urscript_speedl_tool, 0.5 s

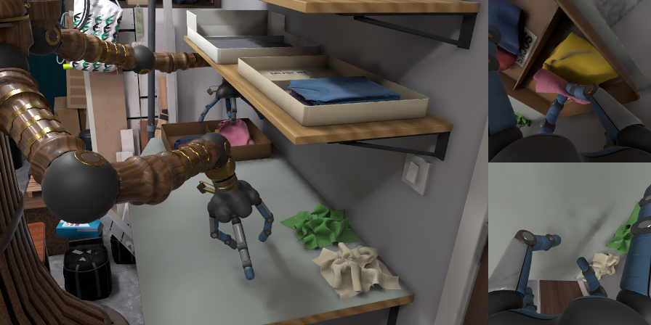R 28 670 1006, 31 94 12, 95 -32 3, 54, tips 0 -37 179, 146 0 157, 0 37 179, -146 0 158. L -36 665 1933, 9 94 -34, -23 35 91, 0, tips 0 4 178, 140 0 161, -1 -15 178, -139 0 161. Camera 1552, 1 41 91, 100 -3 0

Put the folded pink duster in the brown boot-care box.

speedl(in_tool([0.000, 0.000, 0.000, 0.00, 0.00, 0.00]), a=5) # right
rq_move(184) # right
set_thumb([0.000, 0.000, 0.000]) # right
set_index([0.000, 0.000, 0.000]) # right
set_middle([0.000, 0.000, 0.000]) # right
set_ring([0.000, 0.000, 0.000]) # right
speedl(in_tool([0.002, 0.045, 0.024, -0.23, 0.05, 0.15]), a=5) # left
rq_move(255) # left
set_thumb([0.000, 0.000, 0.000]) # left
set_index([0.000, 0.000, 0.000]) # left
set_middle([0.000, 0.000, 0.000]) # left
set_ring([0.000, 0.000, 0.000]) # left
